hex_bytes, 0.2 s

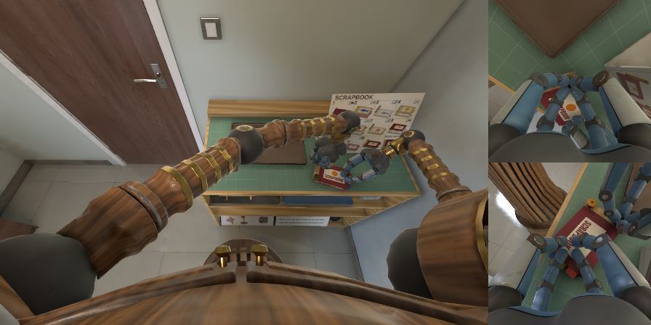R 480 806 386, -71 65 -27, 17 54 83, 17, tips 0 -18 179, 18 -1 179, 0 18 179, -18 0 179. L 374 804 467, 0 100 0, -8 0 100, 7, tips 0 13 175, 14 1 177, -1 -14 176, -14 1 177. Base. Camera 849, 0 87 50, 100 0 0

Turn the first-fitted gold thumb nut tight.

800800800800800800DAC8008008008008008008008008008008008008038007F38137FFB12FFF800800800800800800800800800800800800800800800
